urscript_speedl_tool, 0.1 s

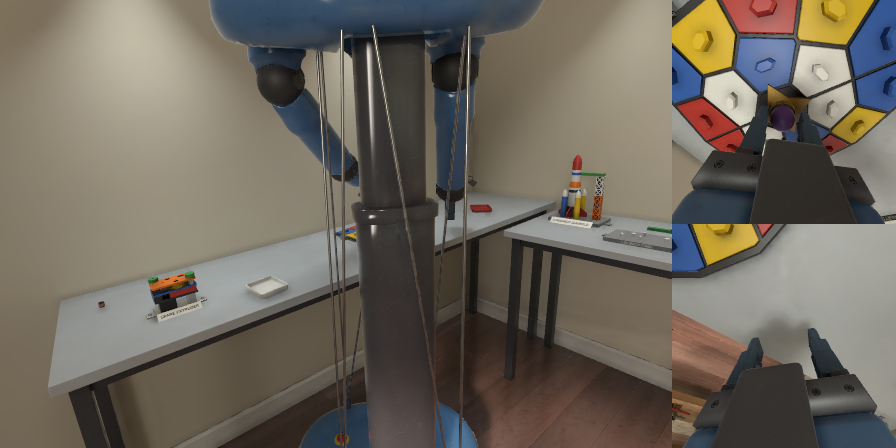R 440 378 1411, 0 100 0, 18 0 98, 66. L 171 398 1422, 0 100 0, -3 0 -100, 43. Base. Camera 445, -2 26 96, 100 8 0

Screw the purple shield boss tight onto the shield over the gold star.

speedl(in_tool([0.000, 0.000, 0.000, 0.00, 0.00, 0.00]), a=5) # right
rq_move(76) # right
speedl(in_tool([-0.004, 0.001, 0.003, 0.01, -0.01, -2.02]), a=5) # left
rq_move(139) # left
set_base([0.000, 0.000, 0.00])
